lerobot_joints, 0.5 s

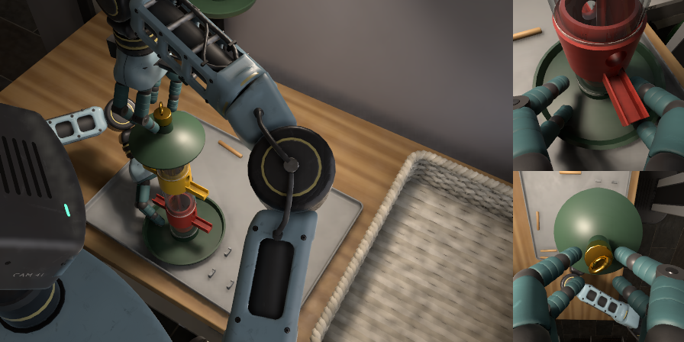R joints 117 -10 -81 65 113 -104 -104, 379 125 362, -1 0 -100, -100 -8 1, 33, tips 19 -25 131, 19 24 131, -19 24 131, -19 -24 131. L joints 29 50 -44 95 105 -79 4, 395 143 36, -26 -72 -64, -94 34 0, 60, tips 19 38 131, 19 -38 131, -19 -37 131, -19 38 131. Torso joints 686. Base. Camera -5 -303 970, 50 31 -81, 54 -84 1
{"right_j1.pos": 116.8, "right_j2.pos": -10.2, "right_j3.pos": -80.9, "right_j4.pos": 64.9, "right_j5.pos": 113.2, "right_j6.pos": -104.0, "right_j7.pos": -104.4, "right_grip.pos": 29, "right_thumb_x.pos": 18.9, "right_thumb_y.pos": -24.5, "right_thumb_z.pos": 131.3, "right_index_x.pos": 18.6, "right_index_y.pos": 24.2, "right_index_z.pos": 130.9, "right_middle_x.pos": -18.6, "right_middle_y.pos": 24.0, "right_middle_z.pos": 131.0, "right_ring_x.pos": -18.6, "right_ring_y.pos": -23.9, "right_ring_z.pos": 130.7, "left_j1.pos": 28.8, "left_j2.pos": 50.2, "left_j3.pos": -44.1, "left_j4.pos": 94.7, "left_j5.pos": 105.0, "left_j6.pos": -79.1, "left_j7.pos": 3.5, "left_grip.pos": 53, "left_thumb_x.pos": 18.6, "left_thumb_y.pos": 38.0, "left_thumb_z.pos": 131.2, "left_index_x.pos": 18.6, "left_index_y.pos": -37.8, "left_index_z.pos": 130.9, "left_middle_x.pos": -18.6, "left_middle_y.pos": -37.4, "left_middle_z.pos": 131.0, "left_ring_x.pos": -18.6, "left_ring_y.pos": 37.6, "left_ring_z.pos": 130.9, "t1.pos": 686.2, "forward.pos": 0.0, "left.pos": 0.0, "turn_left.pos": 0.0}

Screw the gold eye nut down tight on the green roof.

{"right_j1.pos": 114.1, "right_j2.pos": -7.9, "right_j3.pos": -76.9, "right_j4.pos": 70.8, "right_j5.pos": 110.7, "right_j6.pos": -105.9, "right_j7.pos": -156.1, "right_grip.pos": 29, "right_thumb_x.pos": 18.9, "right_thumb_y.pos": -24.6, "right_thumb_z.pos": 131.3, "right_index_x.pos": 18.6, "right_index_y.pos": 24.5, "right_index_z.pos": 130.8, "right_middle_x.pos": -18.6, "right_middle_y.pos": 24.3, "right_middle_z.pos": 131.0, "right_ring_x.pos": -18.6, "right_ring_y.pos": -23.7, "right_ring_z.pos": 130.8, "left_j1.pos": 28.7, "left_j2.pos": 49.7, "left_j3.pos": -44.4, "left_j4.pos": 93.9, "left_j5.pos": 104.8, "left_j6.pos": -79.0, "left_j7.pos": 2.9, "left_grip.pos": 54, "left_thumb_x.pos": 18.6, "left_thumb_y.pos": 37.5, "left_thumb_z.pos": 131.1, "left_index_x.pos": 18.6, "left_index_y.pos": -37.6, "left_index_z.pos": 130.9, "left_middle_x.pos": -18.6, "left_middle_y.pos": -39.4, "left_middle_z.pos": 131.8, "left_ring_x.pos": -18.6, "left_ring_y.pos": 34.6, "left_ring_z.pos": 131.1, "t1.pos": 685.5, "forward.pos": 0.1, "left.pos": 0.1, "turn_left.pos": 0.0}
